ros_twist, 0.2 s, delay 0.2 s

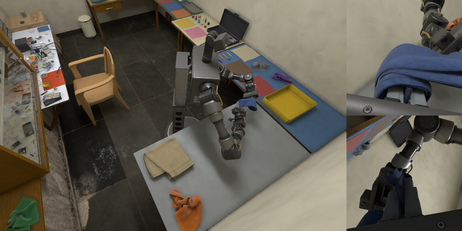R 382 -55 931, 11 99 1, -91 10 40, 4. L 473 -85 965, -12 -99 -1, -78 10 -61, 4. Base. Camera -115 -977 2038, -3 56 -83, 100 7 1

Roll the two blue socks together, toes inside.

right_twist: {linear: {x: 0.087, y: -0.008, z: -0.060}, angular: {x: -0.06, y: -0.50, z: 0.01}}
right_gripper: {position: 0.004}
left_twist: {linear: {x: 0.000, y: 0.000, z: 0.000}, angular: {x: 0.00, y: 0.00, z: 0.00}}
left_gripper: {position: 0.004}
cmd_vel: {linear: {x: 0.000, y: 0.000}, angular: {z: 0.00}}
